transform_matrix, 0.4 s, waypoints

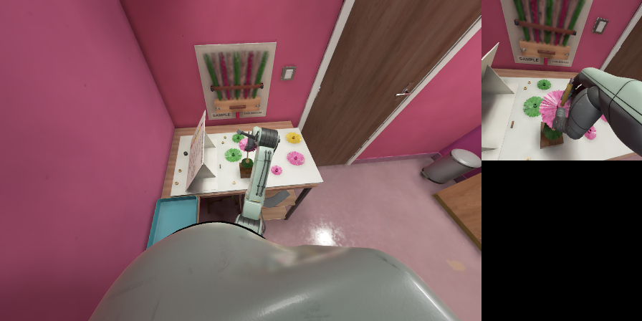R 581 -323 277, 29 26 -92, 67 -74 0, 7, tips 23 37 128, 24 72 130, 8 53 80, -13 50 71. Base. Head -27 53. Camera 96 -33 901, 53 -27 -80, -45 -89 0
matrix: 0.680 0.674 0.287 0.581 0.621 -0.738 0.262 -0.323 0.389 0.000 -0.921 0.277; gripper: 0.007; thumb: 0.023 0.037 0.128; index: 0.024 0.072 0.130; middle: 0.008 0.053 0.080; ring: -0.013 0.050 0.071
base: 0.000 0.000 0.000
head: -0.469 0.933

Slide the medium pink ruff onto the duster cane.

matrix: 0.681 0.674 0.286 0.581 0.620 -0.739 0.263 -0.323 0.389 -0.001 -0.921 0.186; gripper: 0.000; thumb: 0.023 0.041 0.127; index: 0.026 0.066 0.128; middle: 0.008 0.054 0.077; ring: -0.013 0.051 0.068
